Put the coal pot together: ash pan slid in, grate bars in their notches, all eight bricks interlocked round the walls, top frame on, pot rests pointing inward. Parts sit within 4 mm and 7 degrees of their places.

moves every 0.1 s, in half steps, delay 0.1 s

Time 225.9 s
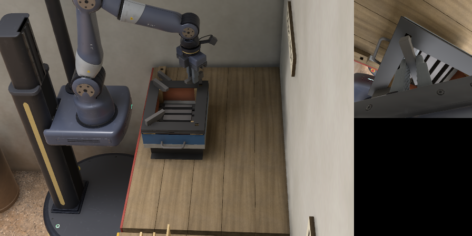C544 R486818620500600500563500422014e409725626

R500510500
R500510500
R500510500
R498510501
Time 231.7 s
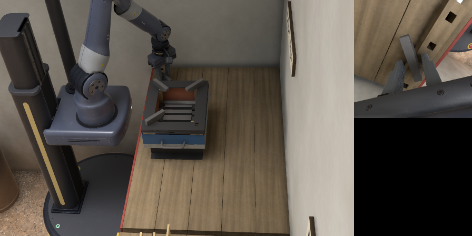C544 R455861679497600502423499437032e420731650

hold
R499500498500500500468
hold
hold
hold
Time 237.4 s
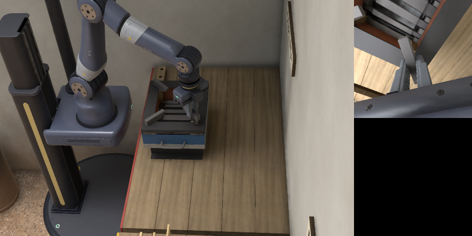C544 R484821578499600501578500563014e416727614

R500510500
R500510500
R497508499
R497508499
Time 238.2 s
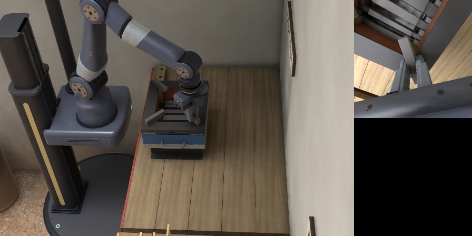C544 R484826578499600501578500562014e418728613

R499510498
R499508498
R500498500
hold
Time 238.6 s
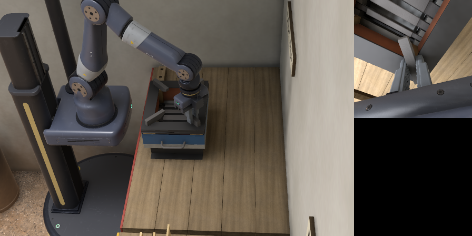C544 R484827578499600501578500563014e419728613

hold
hold
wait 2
R499500498500500500510
hold
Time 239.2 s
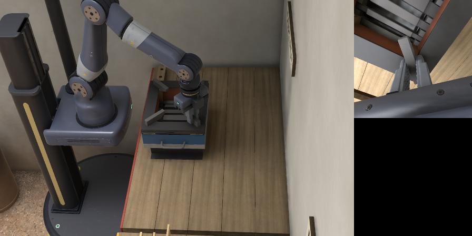C544 R484827578499600501578500562014e419729613

hold
R500498500
hold
R498488501
R498474501500500500517
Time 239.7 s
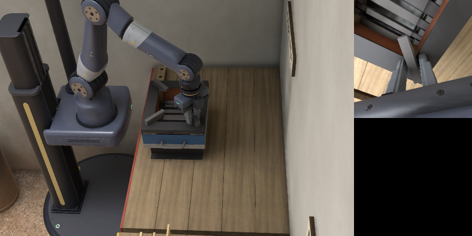C544 R485827578499600501578500562024e419729612

R496450500500502500500
R491426499500508500540
R475420501500526500540
R455426504500548500540
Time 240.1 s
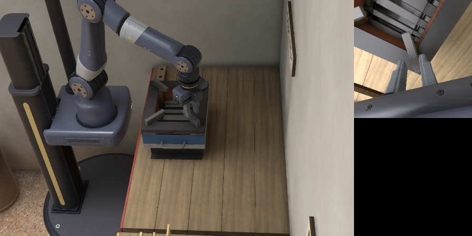C544 R484817578499600501580500560024e414727615

R444434504500562500540
R441438502500566500540
R441440502500564500540
R441440502500564500540
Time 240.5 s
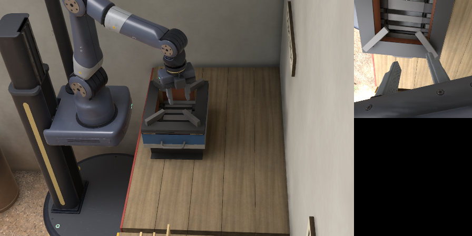C544 R473802579500600501597500522051e402724620

R441438502500564500540
R441438502500564500540
R444442504501562502532
R448446502501558502500
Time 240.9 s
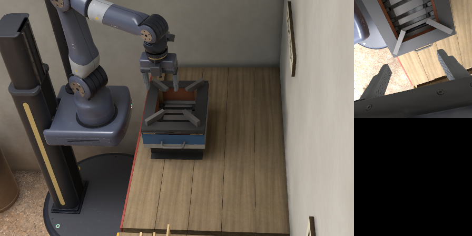C544 R460788579501600500597499474087e390723627

R460458502498546501500
R475472501498528501500
R487486500501514502500
R496496500
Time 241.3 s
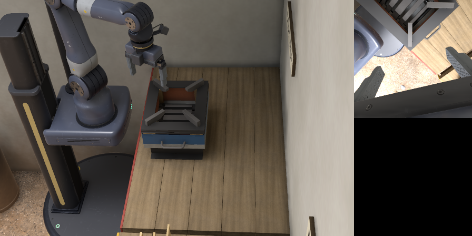C544 R451779580500600499582499443110e384723632

hold
R499500498500500500500
hold
R500500500
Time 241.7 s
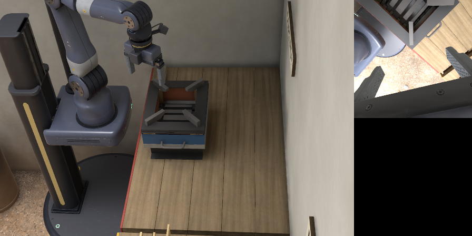C544 R451779580500600500581500441110e384723632

hold
hold
hold
hold
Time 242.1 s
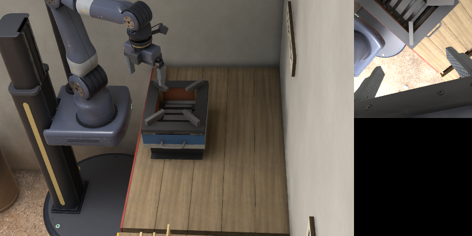C544 R451779580500600500581500441110e384723632

done
